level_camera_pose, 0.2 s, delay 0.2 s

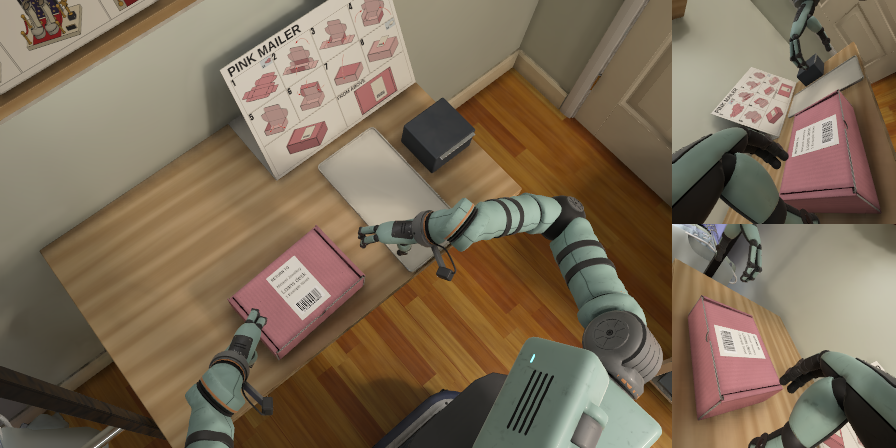R 88 1199 425, -17 98 4, -96 -18 21, 60, tips 12 3 105, 18 75 105, 3 76 105. L -148 1199 243, 3 99 17, -21 17 -96, 61, tips 13 -2 104, 18 -76 105, 3 -76 105. Base. Camera 2222, 0 93 37, 100 0 0
R522800356483598504404482521060t500500500i500500500m500500500 L463800311503599517479517404061t500500500i500500500m500500500 B500500500

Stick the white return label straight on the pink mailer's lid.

done
